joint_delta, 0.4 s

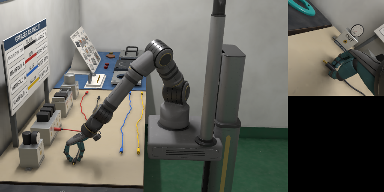R joints -65 34 -33 115 -53 6 96, 463 241 832, 2 6 -100, 100 0 2, 18, tips 13 24 104, 20 55 105, 5 55 105. Torso joints 519. Base. Camera 192 1437 1558, 0 -94 -35, -100 -1 3

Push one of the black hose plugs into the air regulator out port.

R500503500498500499501493t500503500i500495500m500496500
